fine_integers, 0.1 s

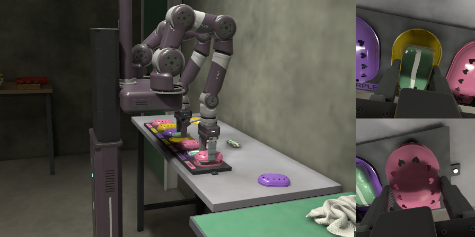R 229 -202 56, 0 0 -100, -1 -100 0, 77. L 235 116 52, 0 0 -100, -1 -100 0, 49. Base. Camera -335 -1418 520, 33 92 -23, 94 -33 3
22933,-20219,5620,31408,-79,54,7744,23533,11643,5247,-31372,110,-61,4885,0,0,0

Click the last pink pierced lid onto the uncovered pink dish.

22777,-20191,5247,31405,-92,79,6691,23535,11651,5273,-31452,111,-10,4530,3,0,-2
